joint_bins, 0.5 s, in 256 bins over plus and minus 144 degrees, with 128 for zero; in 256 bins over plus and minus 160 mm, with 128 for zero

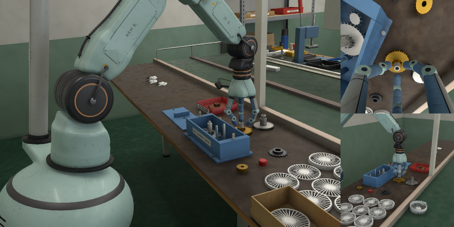R joints 2 27 97 1 44 12, 494 -20 47, 0 0 -100, 97 -25 0, 30, tips 0 -23 146, 20 11 147, -20 11 147. Torso joints 155. Camera -306 -776 466, 53 78 -33, 82 -58 -7

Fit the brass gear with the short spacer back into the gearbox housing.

128 130 128 128 126 128 55 128 128 128 128 128 128 128 128 128 128
